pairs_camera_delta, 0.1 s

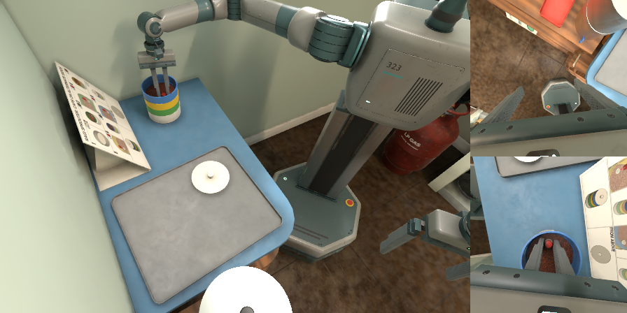R -288 -254 1090, -2 73 69, -97 16 -19, 25. L 394 224 587, -6 58 82, -92 -34 18, 128. Base. Camera 902, 6 -58 -81

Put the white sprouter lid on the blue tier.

R: position x=+2 y=-5 z=-8 | L: rotation rx=-0.1 ry=+0.0 rz=+0.0 | base forward=+0 left=+0 turn_left=+0.0
